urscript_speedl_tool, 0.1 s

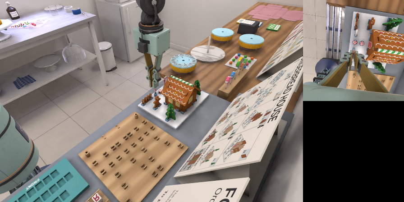R -18 497 667, -1 100 -1, 75 0 -66, 6. Base. Camera 1494, -4 67 74, 100 6 0

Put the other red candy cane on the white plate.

speedl(in_tool([0.000, 0.001, 0.021, 0.00, 0.00, 0.00]), a=5)
rq_move(245)
set_base([0.000, 0.000, 0.00])
